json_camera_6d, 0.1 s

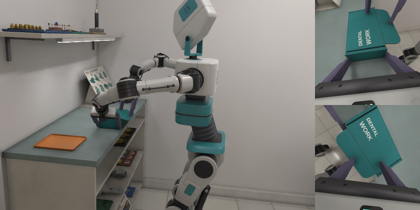R -196 37 1799, -26 93 25, -66 -36 66, 92. L -281 117 1677, 5 54 84, 99 8 -10, 120. Base. Camera 547, 4 -97 -24
{"right": {"position": [-0.196, 0.037, 1.799], "rotation": [-0.705, -0.007, -0.709, -0.660, -0.360, 0.660], "gripper": 0.092}, "left": {"position": [-0.281, 0.117, 1.677], "rotation": [0.121, -0.841, 0.528, 0.992, 0.078, -0.103], "gripper": 0.120}, "base": [0.000, 0.000, 0.000]}

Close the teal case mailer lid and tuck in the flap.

{"right": {"position": [-0.197, 0.041, 1.800], "rotation": [-0.688, -0.060, -0.723, -0.640, -0.421, 0.643], "gripper": 0.092}, "left": {"position": [-0.282, 0.118, 1.677], "rotation": [0.118, -0.840, 0.529, 0.992, 0.076, -0.101], "gripper": 0.110}, "base": [0.000, 0.000, 0.000]}
